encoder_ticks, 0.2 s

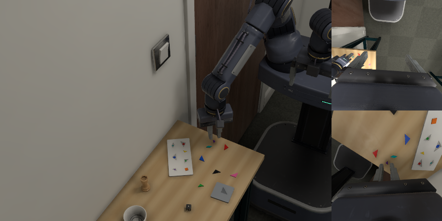R joints -29 54 -48 93 24 46 117, 511 -227 38, 0 0 -100, 67 -74 0, 18. L joints -48 22 -13 97 -12 74 40, 376 28 261, 0 0 -100, 0 100 0, 110. Torso joints 495. Camera 1375 204 1133, -57 -42 -71, -53 84 -7
1721,2660,1500,3102,2323,2568,3376,18,1505,2298,1904,3152,1911,2887,2504,110,495

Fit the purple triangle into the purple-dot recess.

1724,2664,1504,3102,2325,2563,3373,18,1505,2298,1904,3152,1911,2887,2504,110,495
